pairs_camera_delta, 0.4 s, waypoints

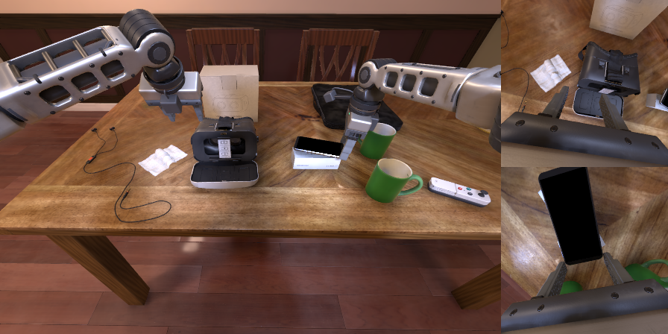R 273 -57 616, -4 71 70, 34 -65 68, 69. L -157 -126 519, -1 32 95, 100 -2 2, 58. Head -1 42. Camera 448, 0 -75 -66

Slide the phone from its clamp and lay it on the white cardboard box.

R: position x=+0 y=+2 z=+4 rotation rx=-1.5 ry=+0.0 rz=+0.7 grip=-10 | L: position x=+0 y=+0 z=+0 | head pan=+0.2 tilt=-0.1
